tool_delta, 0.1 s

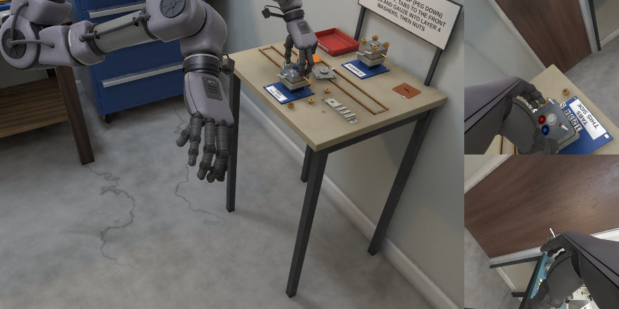R -44 506 565, -36 87 -34, 56 -10 -82, 96, tips 15 -12 123, 26 105 124, 5 106 125, -16 106 122, -40 102 103. L 220 706 1227, 0 100 -1, -48 1 88, 66, tips 15 -7 124, 24 -87 125, 5 -88 125, -11 -39 63, -27 -37 57. Base. Camera 797, 2 66 75, 100 -3 0

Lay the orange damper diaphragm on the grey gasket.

Rt500500500 L500500500500500500504t500503500i500499500m500499500r500499502l500499502 B500500500
